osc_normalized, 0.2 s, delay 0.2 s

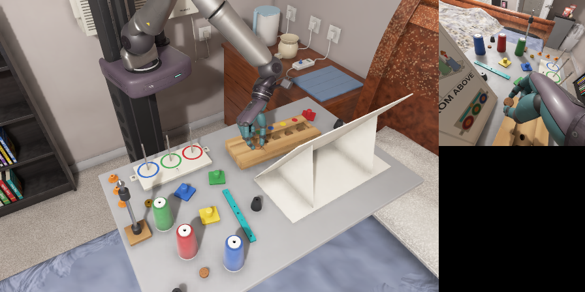R 594 69 101, 44 -8 -90, -17 -98 1, 9, tips 15 30 124, 15 63 125, 7 44 67, -10 41 59, -22 40 54. Base. Camera 1052 -483 754, -55 48 -68, 66 75 -1

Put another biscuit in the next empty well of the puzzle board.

[-0.056, 0.251, -0.051, 0.000, -0.011, -0.003, 1.00, 0.000, 0.000, 0.000, 0.000, 0.000, 0.000, 0.000, 0.000, 0.000, 0.000, 0.000, 0.000, 0.000, 0.000, 0.000, 0.000, 0.000, 0.000]
